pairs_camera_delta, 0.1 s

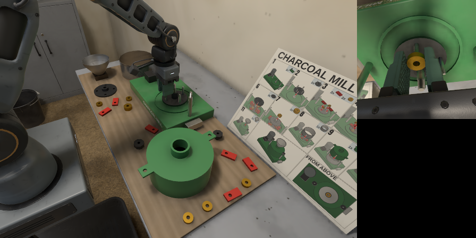R -45 -105 718, -1 74 68, -51 -58 63, 23. Base. Camera 521, 1 -74 -67

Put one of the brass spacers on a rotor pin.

position x=+0 y=+14 z=+13 rotation rx=+0.1 ry=+0.1 rz=+0.0 grip=-23 | base forward=+0 left=+0 turn_left=+0.0
